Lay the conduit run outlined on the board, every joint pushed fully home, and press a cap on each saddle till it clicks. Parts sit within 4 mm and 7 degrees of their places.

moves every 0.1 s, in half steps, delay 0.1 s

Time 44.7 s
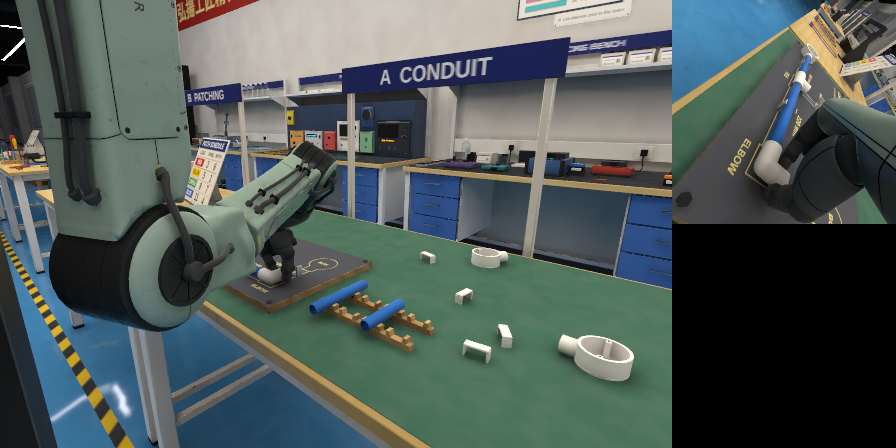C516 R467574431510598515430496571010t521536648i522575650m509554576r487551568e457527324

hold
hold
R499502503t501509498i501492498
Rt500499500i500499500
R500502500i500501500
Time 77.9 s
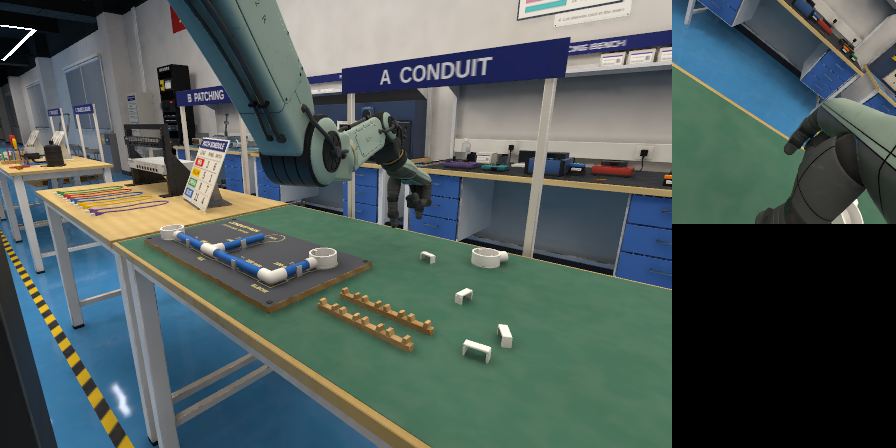C516 R544561489505600500576496564052t519507649i519604650m508553589r487548580e485512387

R500498500e502530504
Re502532504
Re503532505
Re503532505
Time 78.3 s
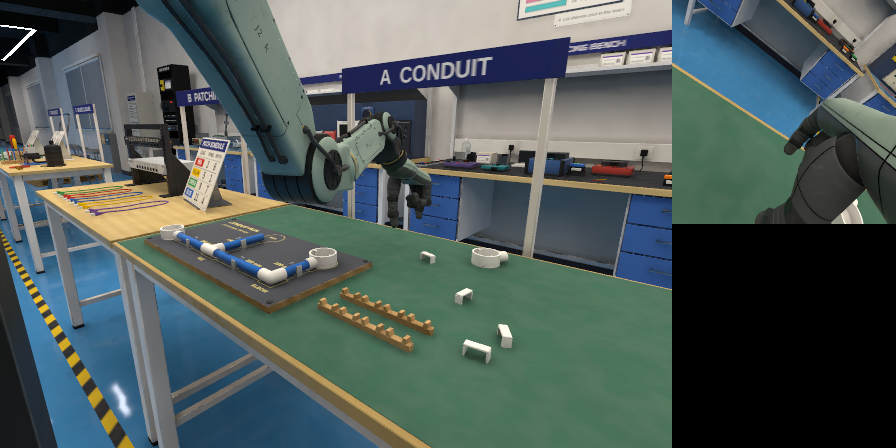C516 R544561489505600501576496564052t519507649i519604650m508553589r487548580e485517388

Re504532507
Re504532507
Re504532507
Re505532509
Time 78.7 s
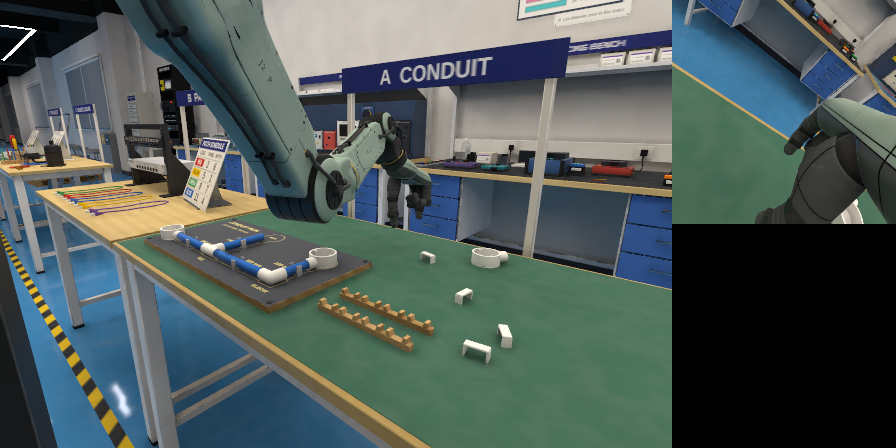C516 R544561488505600500576496565052t519507649i519604650m508553589r487548580e486524389

Re505532509
Re505530511
Re505530511
Re504530512
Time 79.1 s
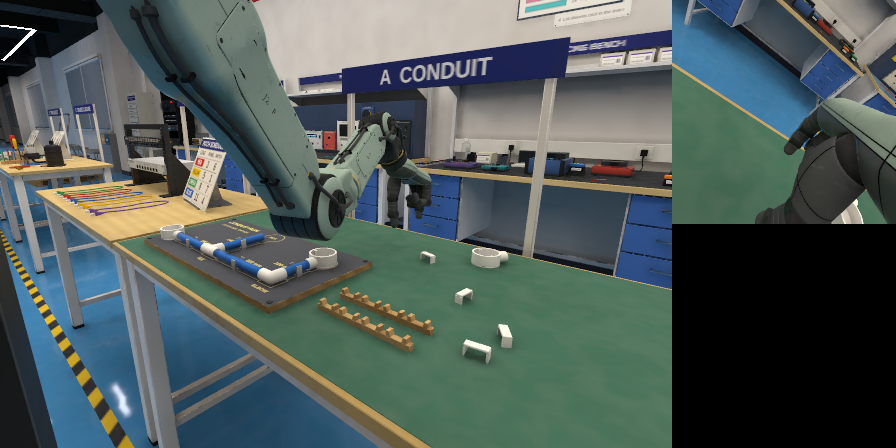C516 R544561489505600501576496565052t519507649i519604650m508553589r487548580e487531391

Re504530512
Re505528513
Re505528513
Re505528513
